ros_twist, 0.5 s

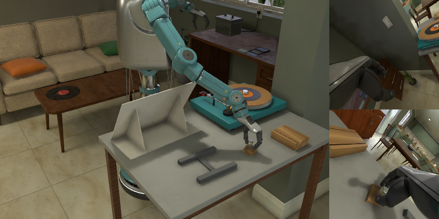R 457 -611 47, 0 -1 -100, 63 -77 0, 28, tips 15 25 125, 21 69 125, 4 69 125. L 363 402 320, 17 -4 -98, -95 25 -17, 48, tips 15 -15 124, 21 -79 125, 4 -78 125. Base. Camera 14 -1855 904, 4 88 -47, 100 -5 -1

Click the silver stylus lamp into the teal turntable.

right_twist: {linear: {x: 0.000, y: 0.000, z: 0.000}, angular: {x: 0.00, y: 0.00, z: 0.00}}
right_gripper: {position: 0.013}
right_thumb: {thumb_x: 0.000, thumb_y: 0.002, thumb_z: 0.000}
right_index: {index_x: 0.000, index_y: -0.004, index_z: 0.000}
right_middle: {middle_x: 0.000, middle_y: -0.007, middle_z: 0.000}
left_twist: {linear: {x: 0.000, y: 0.000, z: 0.000}, angular: {x: 0.00, y: 0.00, z: 0.00}}
left_gripper: {position: 0.048}
left_thumb: {thumb_x: 0.000, thumb_y: 0.000, thumb_z: 0.000}
left_index: {index_x: 0.000, index_y: 0.000, index_z: 0.000}
left_middle: {middle_x: 0.000, middle_y: 0.000, middle_z: 0.000}
cmd_vel: {linear: {x: 0.000, y: 0.000}, angular: {z: 0.000}}
